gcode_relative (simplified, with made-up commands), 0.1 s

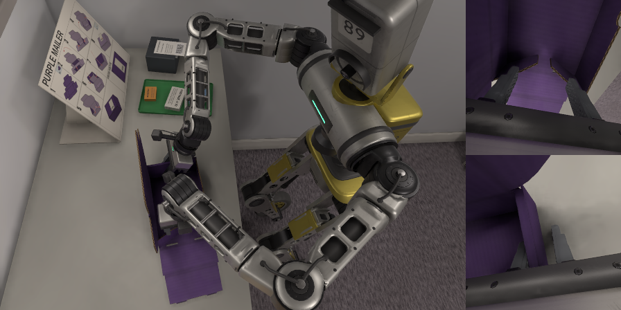R 491 -100 23, 49 -1 -87, -2 -100 0, 26. L 473 117 78, 0 -1 -100, -100 5 0, 73. Base. Camera 495 419 892, -21 -50 -84, -96 27 8

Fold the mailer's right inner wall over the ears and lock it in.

T1 G91 G1 X0.0 Y0.0 Z0.0 A0.0 B0.0 C0.0 S20.7
T2 G91 G1 X0.0 Y0.0 Z0.0 A0.0 B0.0 C0.0 S73.8
